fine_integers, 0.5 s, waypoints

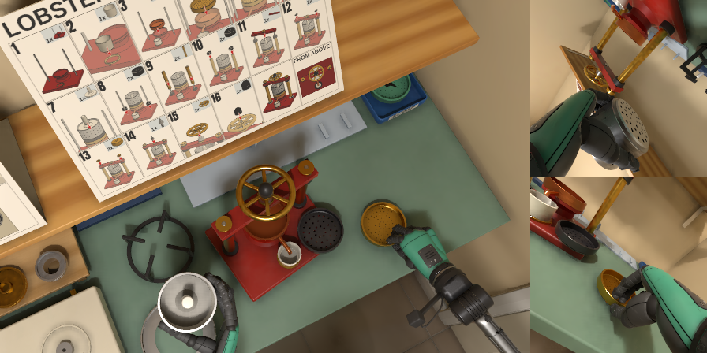R 435 -370 17, 40 -2 -92, 91 -5 40, 0, tips 15 40 123, 23 54 125, 6 54 125, -10 40 64, -21 39 57. L 537 64 214, 94 26 23, -27 96 0, 96, tips 15 8 124, 21 -104 125, 4 -102 126, -12 -102 122, -28 -105 101. Base. Camera 384 9 1191, 27 -18 -95, -54 -84 1
43520,-37038,1711,20426,19331,4016,0,1531,4022,12338,2349,5414,12512,607,5393,12504,-990,4040,6360,-2106,3910,5694,53715,6416,21365,-1778,13333,2308,9600,1494,837,12406,2077,-10400,12457,367,-10186,12578,-1208,-10201,12230,-2809,-10482,10131,0,0,0

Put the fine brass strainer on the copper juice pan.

43438,-37030,3460,20427,19321,4026,49,1715,5704,11695,2153,4455,12153,537,4512,12028,-984,4039,5882,-2072,3988,5288,53695,6413,21475,-1779,13321,2307,8091,1208,-3266,12607,2039,-8367,12864,358,-8402,12575,-1178,-9350,12427,-2799,-10489,10126,-2,4,-1
